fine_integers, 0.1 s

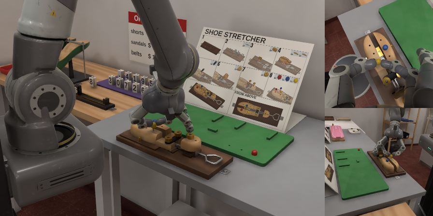R 399 90 75, 14 54 -83, 97 -26 -1, 8, tips 0 -18 158, 30 102 173, 0 14 161, -30 102 173. Camera -159 -745 547, 53 75 -39, 82 -57 1
39872,8969,7463,-21462,-16357,-6457,826,0,-1757,15816,3034,10198,17267,0,1399,16060,-3034,10234,17282

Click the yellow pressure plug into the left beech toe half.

39885,8982,6983,-21385,-16260,-6506,0,0,-1453,15618,3034,10244,17243,0,841,15820,-3034,10209,17290
